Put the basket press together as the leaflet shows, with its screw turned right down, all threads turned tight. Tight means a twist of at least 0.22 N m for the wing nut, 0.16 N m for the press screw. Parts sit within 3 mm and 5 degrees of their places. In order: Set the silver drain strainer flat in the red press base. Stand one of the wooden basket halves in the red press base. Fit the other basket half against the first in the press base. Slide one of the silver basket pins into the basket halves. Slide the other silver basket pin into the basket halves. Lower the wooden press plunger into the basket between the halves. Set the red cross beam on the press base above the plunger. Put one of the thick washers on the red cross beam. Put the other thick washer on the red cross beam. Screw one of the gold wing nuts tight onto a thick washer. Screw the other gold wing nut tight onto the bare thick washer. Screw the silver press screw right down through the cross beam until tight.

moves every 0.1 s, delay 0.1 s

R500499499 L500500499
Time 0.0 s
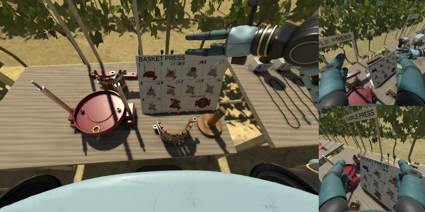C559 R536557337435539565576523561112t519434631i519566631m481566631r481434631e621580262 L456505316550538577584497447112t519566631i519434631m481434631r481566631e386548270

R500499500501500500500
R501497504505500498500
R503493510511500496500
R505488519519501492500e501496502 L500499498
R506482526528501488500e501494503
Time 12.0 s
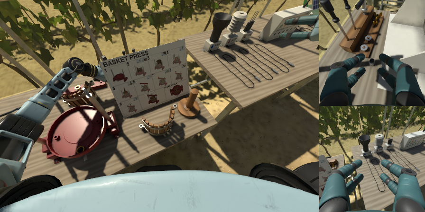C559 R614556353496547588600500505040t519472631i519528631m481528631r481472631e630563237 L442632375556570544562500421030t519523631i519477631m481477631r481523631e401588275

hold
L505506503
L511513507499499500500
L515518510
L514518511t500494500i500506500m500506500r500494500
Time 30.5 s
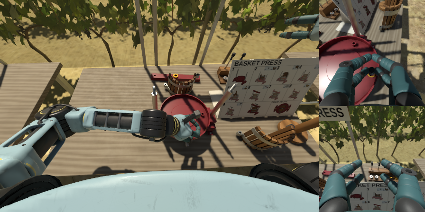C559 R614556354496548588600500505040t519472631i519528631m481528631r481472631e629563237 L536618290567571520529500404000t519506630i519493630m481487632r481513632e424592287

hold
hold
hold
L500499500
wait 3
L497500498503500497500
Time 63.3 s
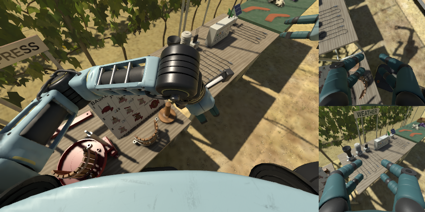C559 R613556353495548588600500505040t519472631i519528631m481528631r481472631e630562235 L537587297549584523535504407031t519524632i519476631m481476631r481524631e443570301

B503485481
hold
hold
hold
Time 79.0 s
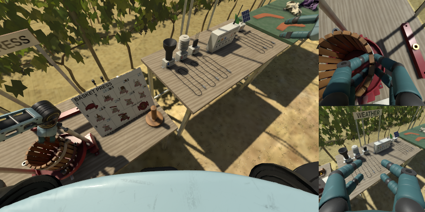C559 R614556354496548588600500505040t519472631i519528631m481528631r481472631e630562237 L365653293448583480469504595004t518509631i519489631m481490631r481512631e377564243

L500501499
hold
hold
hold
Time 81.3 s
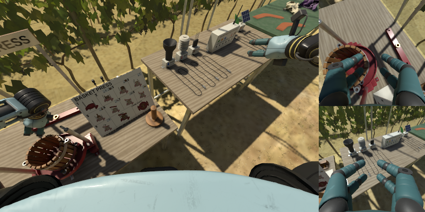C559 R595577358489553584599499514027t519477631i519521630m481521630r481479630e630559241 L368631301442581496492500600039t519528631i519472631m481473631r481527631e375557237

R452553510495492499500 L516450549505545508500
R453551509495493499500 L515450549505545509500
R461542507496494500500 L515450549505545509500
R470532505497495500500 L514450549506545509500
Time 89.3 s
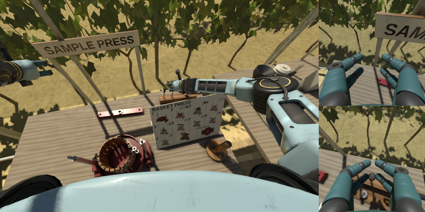C559 R526657382468571563589500545006t519492631i519513631m481516631r481484631e585575299 L380592342470564571592500539040t519528631i519472631m481472631r481528631e375551230

Rt500503500i500496500
Ri500496500
Ri500496500
Ri500499500m500499500r500501500
Rt500505498i500494497m500493498r500507498
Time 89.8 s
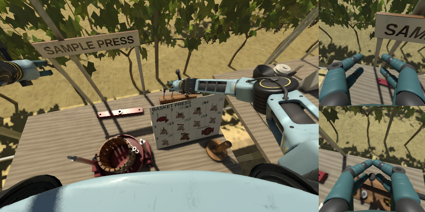C559 R526657382468571563589500545000t519495631i519509631m481516631r481484631e585575299 L380592342470564571592500539040t519528631i519472631m481472631r481528631e375551230

Rt500510495i500486493m500485494r500515494
Rt500510495m500485494r500515494
Rt500503499i500496499m500496499r500504499
Rt500502499i500497499
Ri500497498
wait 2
R502488499t500502499
R502476499
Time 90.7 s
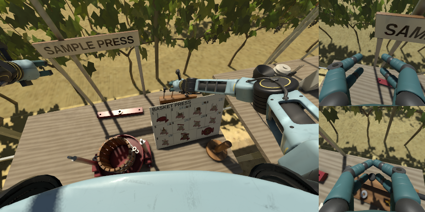C559 R526657382468571563589500545000t519496631i519509630m481515631r481485631e585575299 L380592342470564571592500539040t519528631i519472631m481472631r481528631e375551230

R502463500
R501456498500499500500e512468503
R497445492500497500500i500497499e515459501
R492437484500495500500
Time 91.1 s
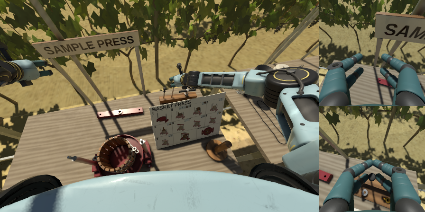C559 R526645382468571563589500546000t519496631i519509630m481515631r481485631e589568300 L380592342470564571592500539040t519528631i519472631m481472631r481528631e375550230

R485433473500492500500
R480433465500489500500
R477434460500488500500
R476435459500487500500e513458488
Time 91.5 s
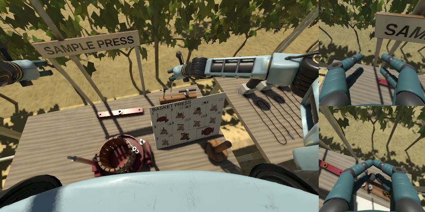C559 R521625374463570561585499552000t519496631i519509631m481515631r481485631e596554298 L380592342470564571592500539040t519528631i519472631m481472631r481528631e375551230

R475436458499486500500
R473438457499486500500
R468443453500485500500
R464450450500483500500
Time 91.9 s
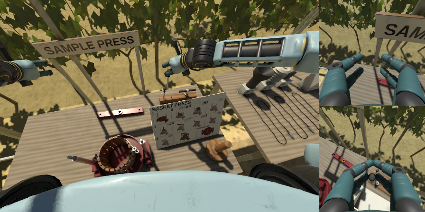C559 R511600359453570554575499566000t519496631i519509631m481515631r481485631e601540293 L380592342470564571592500539040t519528631i519472631m481472631r481528631e375551230

R459462445500481500500
R454474443500480500500e487483503
R450489442500479501500e480489509
R447501442500479501500e473493514
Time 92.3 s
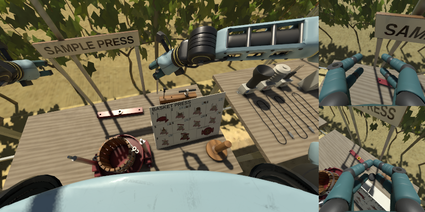C559 R496587340443570543559498581000t519496631i519509631m481515631r481485631e599533292 L380592343470564571592500539040t519528631i519472631m481472631r481528631e375551230

R447513443500479501500e467500518
R447521444500480500500
R448525445500480500500
R448526445500480501500
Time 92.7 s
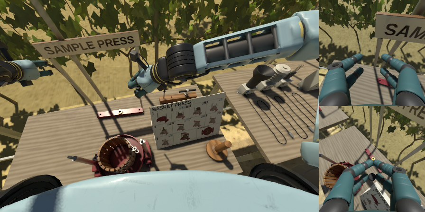C559 R478592321435570528538498592000t519496631i519509631m481515631r481485631e589531297 L380592343470564571592500539040t519528631i519472631m481472631r481528631e375551230

R448525444500480501500
R447523443501480501500e446516515
R446519443501481501500e441513510
R446516442501481501500
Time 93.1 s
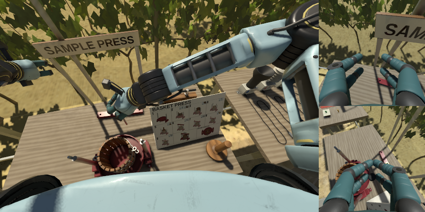C559 R459600302430570513516497599000t519496631i519509631m481515631r481485631e572536304 L380592342470564571592500539040t519528631i519472631m481472631r481528631e375551230

R446512441500481501500
R447507440500481501500
R448505440500482501500
R451505443500483501500
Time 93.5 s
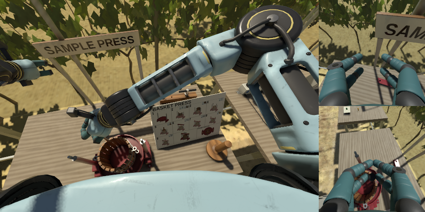C559 R441605282429570498493497600000t519496631i519509631m481515631r481485631e552539305 L380592342470564571592500539040t519528631i519472631m481472631r481528631e376551230

R463513456500487502500e453510486
R477519471500492502500
R491517486500496501500
R498510494
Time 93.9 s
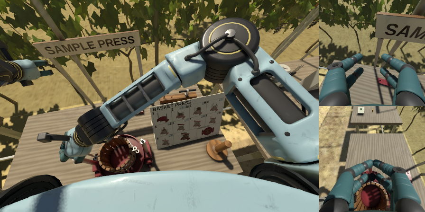C559 R429610268430570488479496598000t519496631i519509631m481515631r481485631e535542301 L381592343470564571592500539040t519528631i519472631m481472631r481528631e376551230

hold
hold
hold
hold
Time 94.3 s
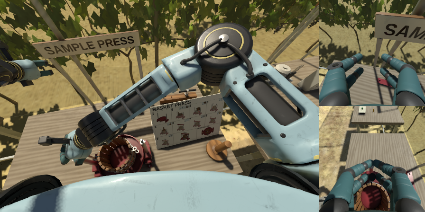C559 R428611267430570487479496598000t519496631i519509631m481515631r481485631e533544300 L380592343470564571592500539040t519528631i519472631m481472631r481528631e376551230

hold
R500501500
R499503501
R499504501
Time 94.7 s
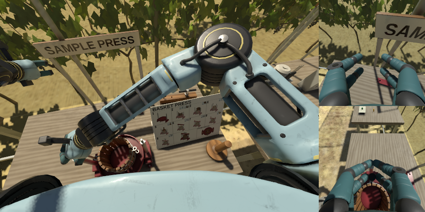C559 R428612268430570487478496598000t519496631i519509631m481515631r481485631e533544300 L380592343470564571592500539040t519528631i519472631m481472631r481528631e376551230

R500506500
R501512499
R501519499e498519501
R501525499e499531502
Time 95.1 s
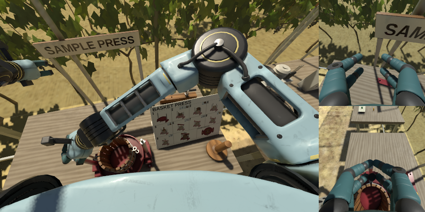C559 R427615268429570487479496598000t519496631i519509631m481515631r481485631e533546300 L380592343470564571592500539040t519528631i519472631m481472631r481528631e376551230

R502529499e503539502
R502531499e502541500
R502531498t500501499e503540498
R501531499e502538496
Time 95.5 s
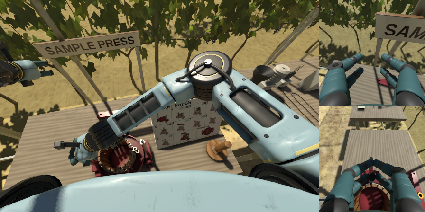C559 R427624268430570487478496598000t519496631i519509631m481515631r481485631e533558300 L381592343470564571592500539040t519528631i519472631m481472631r481528631e376551230

R501530498e502532495
R501530499t500502499e501531493
R502528499e501531492
R502523499e502525493
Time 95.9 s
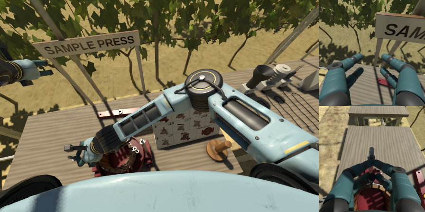C559 R427636268430570487478496598000t519496630i519509630m481515631r481485631e534570299 L380592343470564571592500539040t519528631i519472631m481472631r481528631e376551230

R502518499
hold
R501505499
hold
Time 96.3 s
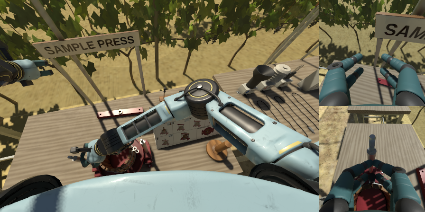C559 R427642268429570487478496598000t519496630i519509630m481515631r481485631e535577297 L380592343470564571592500539040t519528631i519472631m481472631r481528631e376551230

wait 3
Rt500498500i500500499m500498499r500502499
Rt500489501i500507501m500502500r500498500
Rt500484501i500512501m500505500r500495500
Rt500486500m500505500r500495500
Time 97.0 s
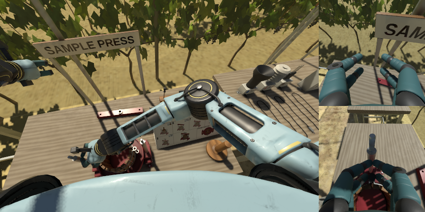C559 R427642268430570487479496598000t519494631i519509630m481515631r481485631e535577297 L380592343470564571592500539040t519528631i519472631m481472631r481528631e376551230

Ri500507500
hold
Rt500500501i500501500
Rt500501500
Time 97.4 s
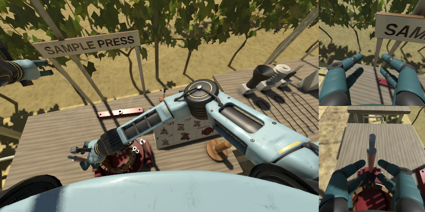C559 R427642268429570487479496598026t519479631i519521631m481521631r481479631e535577297 L380592343470564571592500539040t519528631i519472631m481472631r481528631e376551230

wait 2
R509488500 L512504501500502500500t500497499i500504499m500504499r500496499
R517477503500501500500 L525510504500505500500t500489498i500516496m500516496r500484496
R529466513500504500500 L543517508499509500500t500496499i500506499m500506499r500494499
R538462523500509501500 L556523512499512501500t500489497i500517495m500518495r500483495
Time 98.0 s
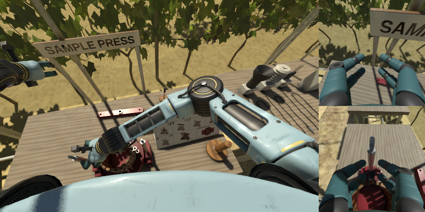C559 R430639269430570487479496598025t519480631i519521631m481521631r481479631e538575299 L384593343472564571593500537031t519525630i519477630m481477630r481523630e376551232

R545461535500514501500 L564527514499514500500t500503501i500495502m500494502r500506502
R549462543500518501500 L568528514499515500500i500493502m500493502
R550463548500520501500 L568529513499515500500r500510503
R550464549500521501500 L568529513499515500500t500502501
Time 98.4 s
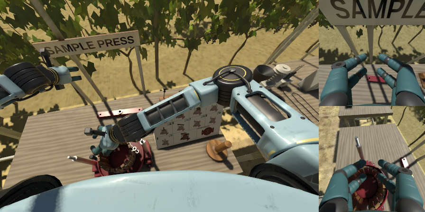C559 R445624281428569500496496600025t519480631i519521631m481521631r481479631e554571304 L407603349484565574598501520027t519523630i519479630m481479630r481521630e376557241

R550464549500521501500 L567529513499515500500
R550464549500522501500e553479497 L568529514499515500500
R552465548500522501500 L568529514498515500500
R554466548500522501500 L568529514498515500500
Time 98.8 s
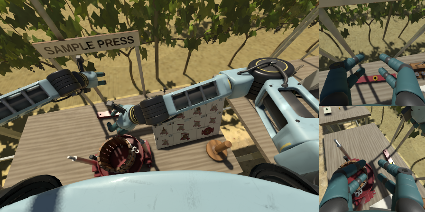C559 R460613297428568515518497598025t519480631i519521631m481521631r481479631e574565305 L427613353496566575600501505031t519524631i519476631m481477631r481524631e380567254

R556468546500522501500 L568529514499515500500
R559470544500523501500 L568529513499515500500
R562474542500523501500 L568529513499515500500
R564476540500524501500t500493500i500506500m500506500r500494500e548485472 L567529514499515500500
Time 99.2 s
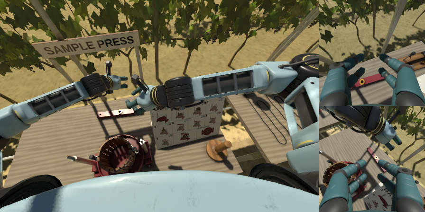C559 R482601315435567536546497589025t519480631i519521631m481521631r481479631e591559300 L454625359510568572599501485031t519524631i519476631m481476631r481524631e390578267

R566479538500524501500t500492500i500507500m500507500r500493500 L567529514499515500500
R569482535501524501500 L567529514499515500500
R571486532501524501500 L567529514499515500500e546512530
R572488530501523500500 L567528514499515500500
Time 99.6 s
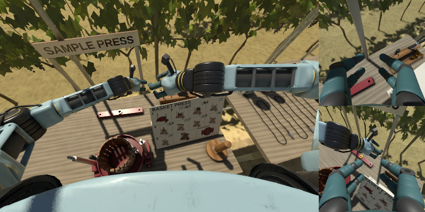C559 R504594329446566552569498573039t519472631i519527631m481527631r481473631e608554289 L477635364523570568594501467031t519524631i519476631m481476631r481524631e403585278

R573491527500523500500m500501500r500499500 L565528514499515500500
R575494525500523500500 L562527514499515500500
R576496523500524500500 L551522512499512499500
R576498521501523500500 L538515509500509499500
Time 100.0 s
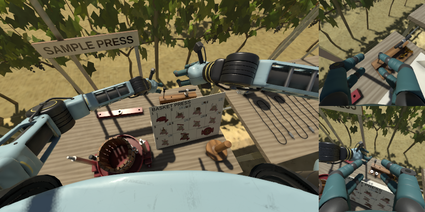C559 R530591339461565565586499552040t519472631i519528631m481528631r481472631e620554274 L500645369534571562587501451031t519524631i519476631m481476631r481524631e421588287

R576499519501523500500 L521508504
R575500518501523500500
R574500518500523500500
R571500517500522500500
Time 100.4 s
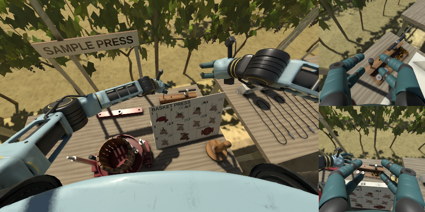C559 R557590346480565574596499527040t519472631i519528631m481528631r481472631e626554259 L508648371538571560584500446031t519524631i519476631m481476631r481524631e430589290

R560500515500518500500 L498500500500500500500
R546500511501514500500
R526500506
R511499502
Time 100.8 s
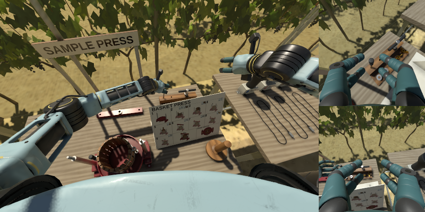C559 R577591352495565576600500507040t519472631i519528631m481528631r481472631e629554251 L508649371538571560584500446031t519524631i519476631m481476631r481524631e431589290

hold
R499499499500501500500
hold
hold
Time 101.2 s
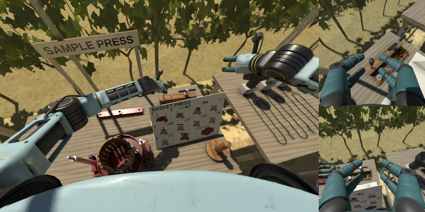C559 R579591352496564577600500505040t519472631i519528631m481528631r481472631e629554250 L508648371538571560584500446031t519524631i519476631m481476631r481524631e431589290

hold
hold
R498499498
R497499498 L498499498
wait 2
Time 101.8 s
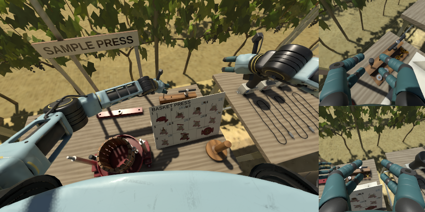C559 R579591352496564576600500505040t519472631i519528631m481528631r481472631e629554250 L508648371538571560584500446031t519524631i519476631m481476631r481524631e430589290

L499499499
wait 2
L502506504
L506513510
L508518513
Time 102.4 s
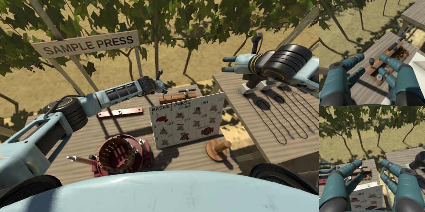C559 R579591352496564576600500505040t519472631i519528631m481528631r481472631e629554250 L508649372538571560584500446031t519524631i519476631m481476631r481524631e431589290

L509517514t500495500i500504500m500505500r500495500
L507515512
L506512510500500500500t500495500i500504500r500495500
L503507506t500495500i500504500m500505500r500495500
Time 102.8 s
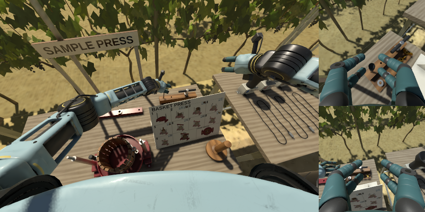C559 R579591352496564576600500505040t519472631i519528631m481528631r481472631e629554250 L511655377538571559584500446026t519520631i519479631m481479631r481521631e441589291

L501503502t500495500i500504500m500505500r500495500
Lt500495500i500504500r500495500
Lt500495500i500504500m500505500r500495500
Lt500495500i500504500m500500501r500499500
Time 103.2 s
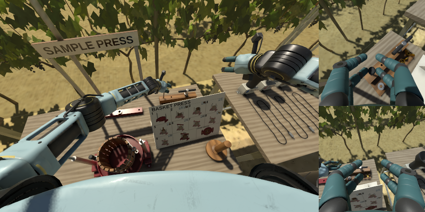C559 R578591352496564576600500505040t519472631i519528631m481528631r481472631e629554250 L512657379538571559584500446015t519515631i519483631m481484631r481516631e445589291

Lt500495500i500504501m500499500r500500499
Lt500495500i500504500m500500499r500500499
Lt500495500i500504500
Lt500496500i500505500
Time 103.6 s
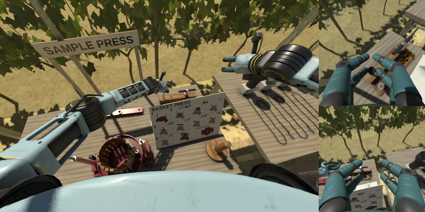C559 R578591352496564576600500505040t519472631i519528631m481528631r481472631e629554250 L512657379538571559584500446006t519509631i519487631m481483632r481516631e445589291

Lt500497500i500505500
Li500505500
L499497498i500503500
L499490499t500495498i500506497m500506498r500494498
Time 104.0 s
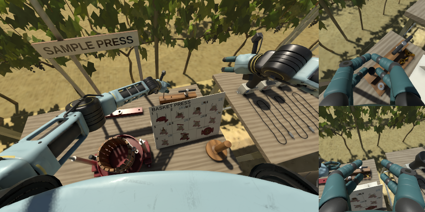C559 R578591352496564576600500505040t519472631i519528631m481528631r481472631e629554250 L512657379538571559584500446000t519505632i519492632m481484631r481516631e445589291

L499481499t500496498i500505497m500505498r500495498
L500472499t500496498m500505499r500495499
L499466499
L500458499
